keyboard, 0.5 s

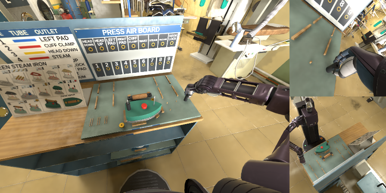R 276 454 430, 0 100 0, 6 0 100, 14, tips 12 26 104, 21 52 105, 5 52 105, -8 34 53, -17 33 47. Base. Head -6 47. Camera 521, 0 73 68, 100 0 0

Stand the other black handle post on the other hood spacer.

> a44 r46 s18 q3 x13 thumb 1 0 0 middle 0 -1 0 ring 0 0 -3 little -1 0 -3
